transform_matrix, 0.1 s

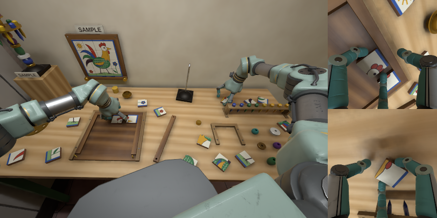R 525 -589 18, 13 8 -99, -85 -50 -15, 59, tips 0 -35 147, 34 18 147, -34 18 147. L 613 35 36, 31 -16 -94, 87 -36 35, 69, tips 0 43 146, 38 -19 146, -38 -19 146. Base. Head -21 47. Camera 100 -31 570, 63 -24 -73, -36 -93 0
right matrix: 0.509 -0.850 0.132 0.525 -0.861 -0.503 0.078 -0.589 0.000 -0.153 -0.988 0.018; gripper: 0.059; thumb: 0.000 -0.035 0.147; index: 0.034 0.018 0.147; middle: -0.034 0.018 0.147
left matrix: 0.391 0.866 0.312 0.613 0.920 -0.357 -0.161 0.035 -0.028 0.350 -0.936 0.036; gripper: 0.069; thumb: 0.000 0.043 0.146; index: 0.038 -0.019 0.146; middle: -0.038 -0.019 0.146
base: 0.000 0.000 0.000
head: -0.367 0.820

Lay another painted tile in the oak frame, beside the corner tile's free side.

right matrix: 0.510 -0.849 0.135 0.526 -0.860 -0.504 0.078 -0.589 0.002 -0.156 -0.988 0.024; gripper: 0.035; thumb: 0.000 -0.025 0.144; index: 0.019 0.010 0.142; middle: -0.019 0.010 0.142
left matrix: 0.386 0.883 0.266 0.611 0.912 -0.322 -0.256 0.036 -0.141 0.341 -0.930 0.039; gripper: 0.079; thumb: 0.000 0.046 0.146; index: 0.041 -0.024 0.146; middle: -0.040 -0.024 0.146
